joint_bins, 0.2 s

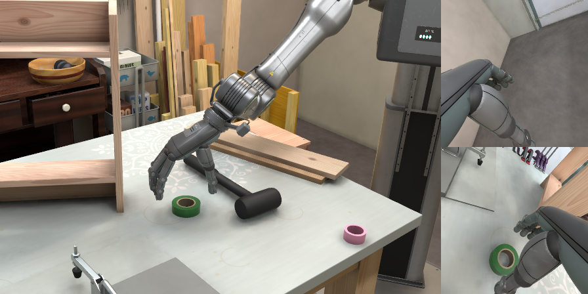R joints 26 35 90 2 -97 59, 669 -561 56, 0 0 -100, 50 -87 0, 106, tips 18 -6 148, 25 118 149, 5 118 149, -15 119 145, -33 117 126. L joints 33 51 98 47 -90 15, 689 495 222, 0 0 -100, -100 0 0, 114, tips 18 13 147, 25 -124 148, 5 -124 149, -15 -125 145, -33 -123 122. Torso joints 811. Camera 1721 -225 675, -88 -22 -42, -26 96 4

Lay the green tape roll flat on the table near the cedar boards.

127 126 125 126 132 128 212 128 133 128 128 122 127 128 122 128 128 122 128 128 122 131 128 128 128 128 128 128 255 128 128 128 128 128 128 128 128 128 128 128 128 128 128 128 128
